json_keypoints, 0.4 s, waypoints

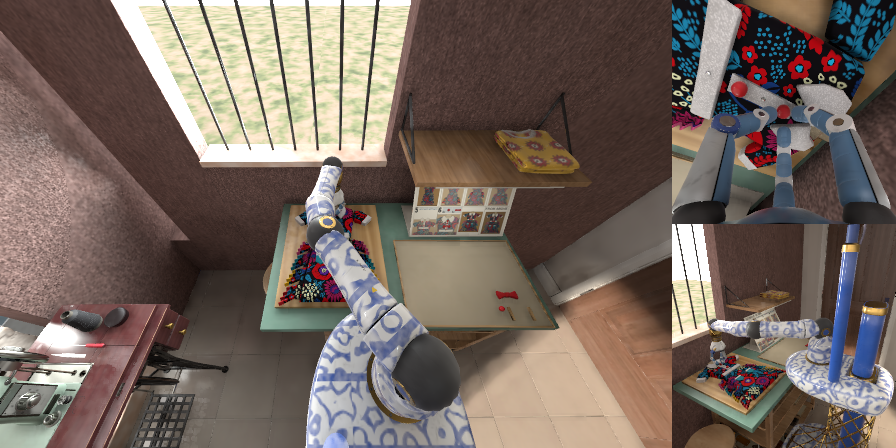R 669 164 80, -1 0 -100, 100 1 -1, 20, tips 0 -18 146, 16 9 147, -16 9 146. Base. Head 0 52. Camera 16 151 830, 62 0 -78, 0 -100 0
{"arm": {"points": [669.7, 164.4, 200.0, 648.6, 163.8, 80.2, 688.8, 164.2, 79.9], "thumb": [0.0, -17.8, 146.5], "index": [16.0, 9.3, 146.8], "middle": [-15.7, 9.0, 146.4]}, "base": [0.0, 0.0, 0.000], "head": [0.002, 0.900]}

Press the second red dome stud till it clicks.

{"arm": {"points": [669.7, 164.4, 199.9, 656.4, 163.8, 80.0, 680.9, 164.1, 79.8], "thumb": [0.0, -9.2, 146.5], "index": [7.7, 4.4, 146.9], "middle": [-9.1, 5.6, 146.5]}, "base": [0.0, -0.1, 0.000], "head": [0.003, 0.900]}
